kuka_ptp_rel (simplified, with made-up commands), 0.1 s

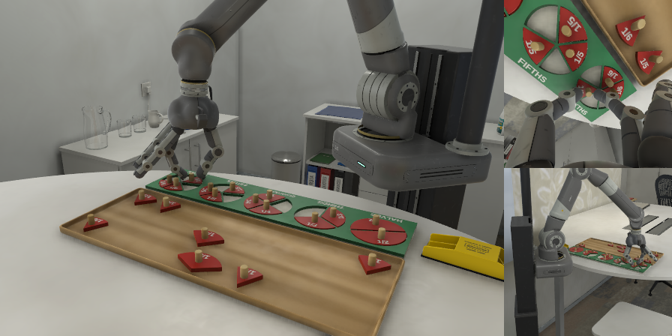R joints -14 19 -18 116 -4 50 -23, 545 -14 43, 6 1 -100, 100 0 6, 20, tips 0 -23 176, 30 120 161, 0 21 178, -30 120 161. Torso joints 920. Base. Camera 666 904 393, -26 -90 -35, -96 27 1

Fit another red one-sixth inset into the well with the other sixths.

PTP_REL {A1 -0.08, A2 -0.31, A3 -0.07, A4 -0.10, A5 -0.29, A6 0.45, A7 0.00}
GRIP(19.7)
SET_index({index_x 0.0, index_y -1.7, index_z 1.5})
SET_ring({ring_x 0.0, ring_y 1.8, ring_z -0.6})
